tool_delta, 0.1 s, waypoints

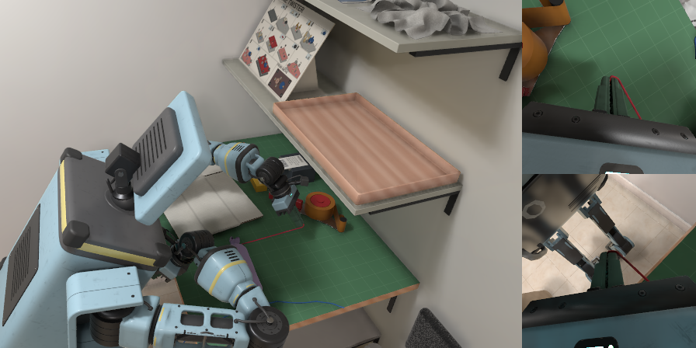R -239 997 875, -62 77 15, 22 -1 98, 1. L 198 956 1089, 54 82 -19, -34 0 -94, 2. Base. Camera 1861, 4 58 82, 100 -7 0

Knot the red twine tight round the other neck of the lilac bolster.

R501498502501500499499 L509527505501501500498 B500500500
